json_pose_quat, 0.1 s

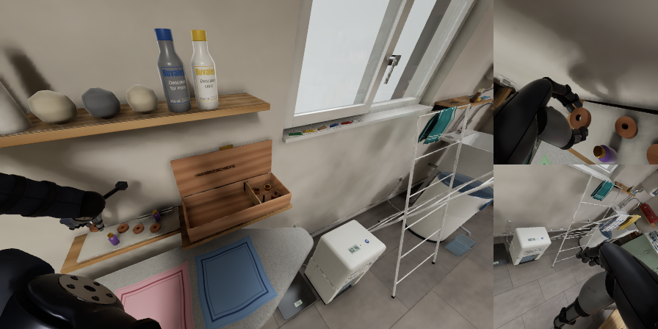R 334 -511 1442, 0 0 -100, 100 0 0, 96, tips 15 -12 123, 21 106 124, 4 106 125, -13 107 122, -28 104 102. L 223 678 1074, -1 16 -99, 6 -99 -16, 30, tips 15 -24 125, 24 -70 125, 6 -70 125, -10 -43 56, -22 -42 50. Base. Head 26 34. Camera 129 39 1581, 74 36 -56, 44 -90 0
{"right": {"position": [0.334, -0.511, 1.442], "rotation": [0.000, 0.707, 0.707, 0.000], "gripper": 0.096, "thumb": [0.015, -0.012, 0.123], "index": [0.021, 0.106, 0.124], "middle": [0.004, 0.106, 0.125], "ring": [-0.013, 0.107, 0.122], "little": [-0.028, 0.104, 0.102]}, "left": {"position": [0.223, 0.678, 1.074], "rotation": [0.081, -0.996, -0.029, 0.000], "gripper": 0.030, "thumb": [0.015, -0.024, 0.125], "index": [0.024, -0.070, 0.125], "middle": [0.006, -0.070, 0.125], "ring": [-0.010, -0.043, 0.056], "little": [-0.022, -0.042, 0.050]}, "base": [0.000, 0.000, 0.000], "head": [0.451, 0.599]}

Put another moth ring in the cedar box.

{"left": {"position": [0.221, 0.671, 1.081], "rotation": [0.104, -0.995, -0.002, -0.001], "gripper": 0.016, "thumb": [0.016, -0.039, 0.121], "index": [0.023, -0.063, 0.124], "middle": [0.006, -0.063, 0.123]}, "head": [0.449, 0.600]}
